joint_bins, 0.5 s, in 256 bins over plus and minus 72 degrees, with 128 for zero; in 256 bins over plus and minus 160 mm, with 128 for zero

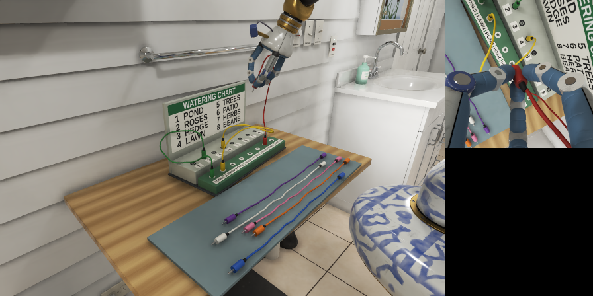R joints -12 8 -8 100 22 52 29, 545 112 290, 33 31 -89, 80 -60 9, 9, tips 0 -14 145, 11 6 146, -11 4 146. Torso joints 516. Base. Camera -53 631 446, 76 -50 -42, -56 -83 -1

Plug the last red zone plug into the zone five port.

110 157 121 94 82 126 155 0 128 128 128 128 128 128 128 128 128 128 128 128 128
